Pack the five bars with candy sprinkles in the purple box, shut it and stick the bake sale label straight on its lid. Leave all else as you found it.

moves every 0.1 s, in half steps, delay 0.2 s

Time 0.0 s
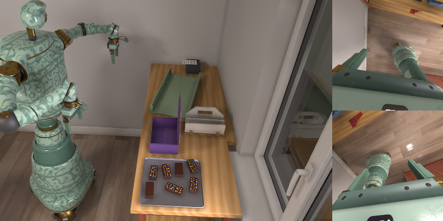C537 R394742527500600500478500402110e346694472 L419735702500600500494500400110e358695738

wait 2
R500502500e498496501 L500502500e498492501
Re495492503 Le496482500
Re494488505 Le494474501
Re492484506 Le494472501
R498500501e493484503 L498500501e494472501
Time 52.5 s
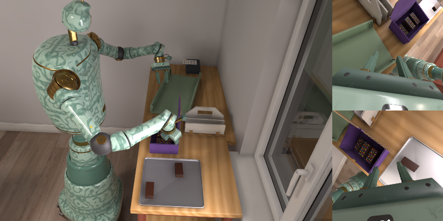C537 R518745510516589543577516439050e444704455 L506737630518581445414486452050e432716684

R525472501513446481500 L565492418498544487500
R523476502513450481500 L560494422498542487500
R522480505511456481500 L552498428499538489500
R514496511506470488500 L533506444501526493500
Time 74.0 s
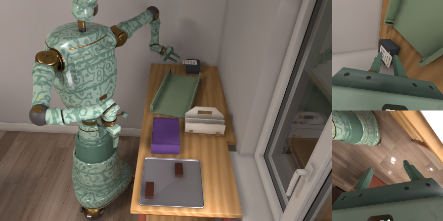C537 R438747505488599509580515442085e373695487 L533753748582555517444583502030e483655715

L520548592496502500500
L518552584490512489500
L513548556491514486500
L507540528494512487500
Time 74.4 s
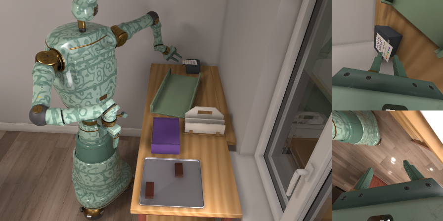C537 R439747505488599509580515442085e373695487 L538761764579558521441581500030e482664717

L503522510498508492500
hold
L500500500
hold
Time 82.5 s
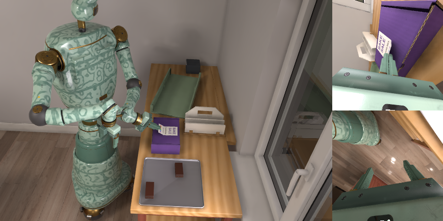C537 R438747505488599509580515442085e373695487 L501765555584553513447585500000e460736620

hold
hold
L496498500
L476496500
L458492500499500503500
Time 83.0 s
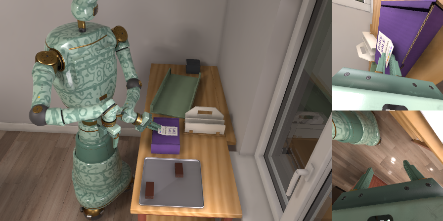C537 R438747505488599509580515442085e373695487 L501765555584553513447585500012e460736620

L464484499497502521500
L489478501494504543500
L516478501493504559500
L537482502491504564500
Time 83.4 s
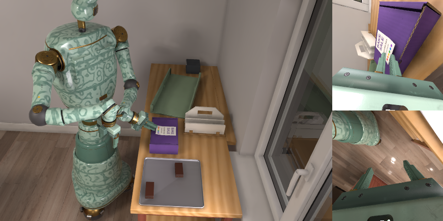C537 R438747505488599509580515442085e373695487 L495763555581558512442582500012e456737620

L560492500492504566500e546472485
L578504500492504566500e569456482
L591508501492504566500
L589510500490504562500
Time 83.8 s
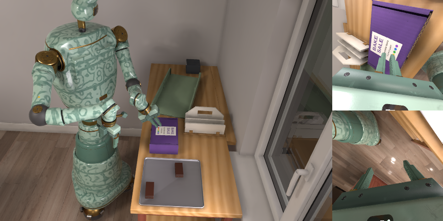C537 R438747505488599509580515442085e373695487 L502760555548587506412548499012e460735619

L564524500491504546500
L537538502493502528500
L517542503
L506532504499500503500
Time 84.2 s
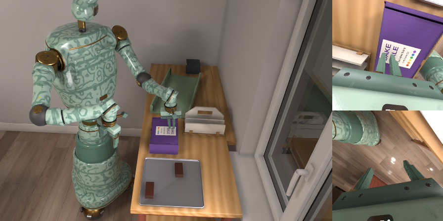C537 R439747505488599509580515442085e373695487 L519763554507600500400507501012e476721614

L502518504
hold
hold
L498498501
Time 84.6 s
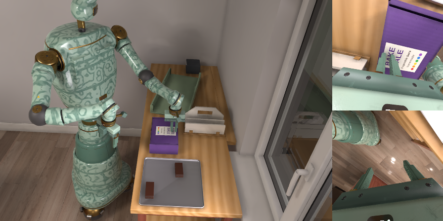C537 R438747505488599509580515442085e373695487 L522768554502600498400502501012e479718614

L490484498
L465478497
L440484500
L445502502502502499500
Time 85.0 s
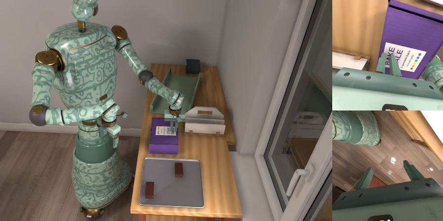C537 R438747505488599509580515442085e373696487 L522767554501600499400501501012e479718614

L465520501
L485528501
L494524501
hold
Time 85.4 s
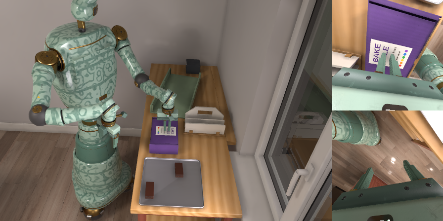C537 R438747505488599509580515442085e373695487 L511767554502600499400502502012e472725615

L497510504
L496496502
L490482503
L467476500
